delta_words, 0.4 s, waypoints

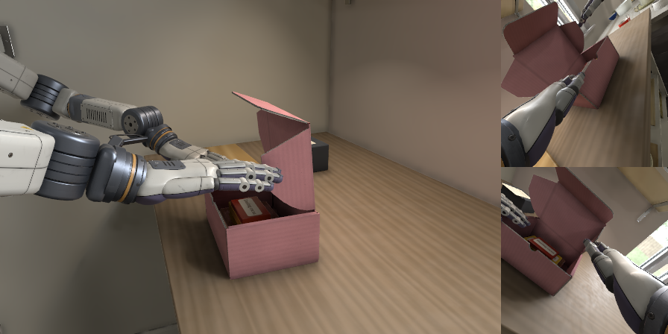R -56 248 470, 40 90 18, 81 -44 38, 30, tips 57 104 74, 26 143 97, 4 153 102, -18 145 97, -40 123 85. L -121 325 739, 30 94 -16, -79 34 51, 29, tips 55 -104 74, 27 -143 97, 5 -153 102, -18 -145 97, -40 -123 85. Base. Camera 1181, -1 33 94, 100 4 0

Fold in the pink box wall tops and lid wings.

R left 15 down 17 near 14 tipnear 3 ccw 17 tipleft 3 close 1t499500500i501500500m500501500r500500500l501500500 L left 4 up 29 away 7 ccw 2 tipleft 4t500501501i500500500m500500500r502525520 B500500500
